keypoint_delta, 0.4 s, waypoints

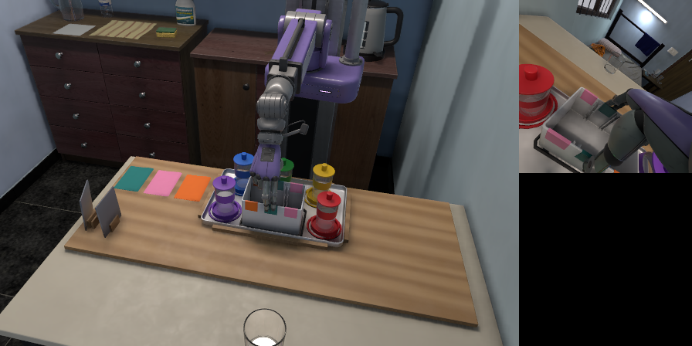R 56 707 854, 10 99 3, -21 5 -98, 93, tips 15 -7 122, 24 105 119, 6 103 123, -7 29 64, -17 31 57. Base. Camera 1662, 1 60 80, 100 -2 0

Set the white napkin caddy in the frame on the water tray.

R500500497495503485500498508t500524500i499488503m501488501r500500499l500500501 B500500500
